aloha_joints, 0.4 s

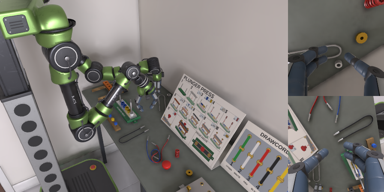R joints -2 -5 139 -13 -97 -164, 426 -231 947, -1 2 -100, -95 33 1, 32, tips 0 -25 145, 12 24 147, -12 24 146. L joints -26 31 69 -40 -82 -108, 661 16 840, 9 0 -100, 71 71 6, 35, tips 0 27 145, 12 -26 147, -12 -26 147. Torso joints 594. Base. Camera -43 -1072 1679, 39 72 -57, 87 -50 -4
[-0.462, 0.544, 1.207, -0.700, -1.439, -1.891, 0.28, 0.000, 0.027, 0.145, 0.012, -0.026, 0.147, -0.012, -0.026, 0.147, -0.037, -0.080, 2.427, -0.222, -1.685, -2.869, 0.25, 0.000, -0.025, 0.145, 0.012, 0.024, 0.147, -0.012, 0.024, 0.146, 0.594, 0.000, 0.000, 0.000]

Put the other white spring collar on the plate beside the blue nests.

[-0.479, 0.764, 0.792, -0.749, -1.331, -1.684, 0.28, 0.000, 0.027, 0.145, 0.012, -0.026, 0.147, -0.012, -0.026, 0.147, 0.259, -0.068, 2.269, -0.206, -1.530, -2.870, 0.25, 0.000, -0.025, 0.145, 0.012, 0.024, 0.147, -0.012, 0.024, 0.146, 0.594, 0.000, 0.000, 0.000]
